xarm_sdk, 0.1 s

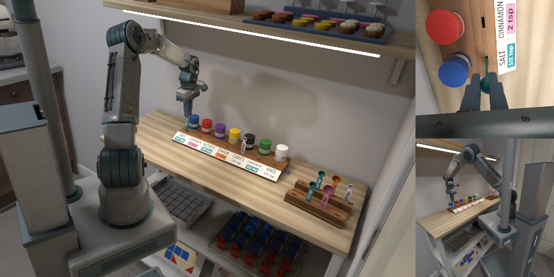R 478 353 965, 1 0 -100, -92 -39 -1, 11. Base. Camera -134 -684 1544, 50 71 -50, 84 -55 6
arm.set_servo_cartesian([477.9, 353.4, 965.4, -179.4, -0.3, -67.0])
arm.set_gripper_position(81)
base.move(0.0, 0.0, 0.0)

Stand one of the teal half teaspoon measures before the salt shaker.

arm.set_servo_cartesian([478.2, 352.5, 959.6, -179.4, -0.3, -66.3])
arm.set_gripper_position(2)
base.move(0.1, 0.0, 0.0)
